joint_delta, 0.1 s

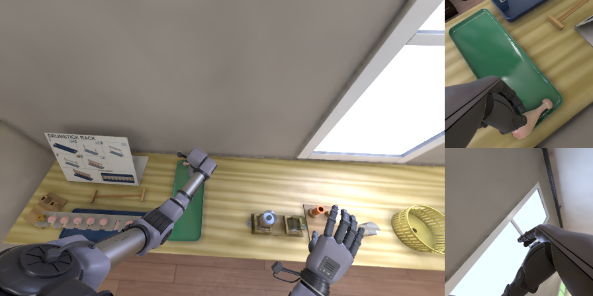R joints -25 3 138 164 14 -164, 447 -165 414, 89 -5 -45, 45 1 89, 96, tips 15 -12 123, 26 105 124, 5 106 125, -16 106 122, -40 102 103. L joints 16 6 66 -7 -80 -149, 490 413 75, 53 48 -70, 66 28 70, 3, tips 15 -37 124, 21 -56 126, 5 -53 125, -11 -40 66, -27 -38 60. Torso joints 678. Base. Camera 218 38 938, 45 30 -84, 55 -83 0

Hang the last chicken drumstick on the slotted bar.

R500500500501500499500i500500500r500500500 L503503499510497497501t500502500i500498500m500495500r500500500l500500500 B500500500
